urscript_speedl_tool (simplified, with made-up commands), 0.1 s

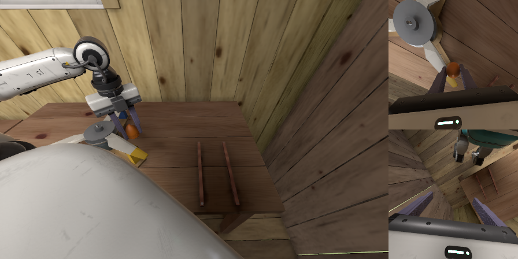R 341 70 80, 0 100 0, -80 0 60, 128. L -229 346 331, 1 100 0, 77 -1 64, 41. Base. Head 37 45. Camera 479, 0 71 71, 100 0 0

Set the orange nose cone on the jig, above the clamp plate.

right: speedl(in_tool([0.000, 0.000, 0.000, 0.00, 0.00, 0.00]), a=5)
right: rq_move(0)
left: speedl(in_tool([0.151, -0.063, -0.028, 0.01, 0.01, -1.49]), a=5)
left: rq_move(252)
set_base([0.000, 0.000, 0.00])
set_head([0.00, 0.00])
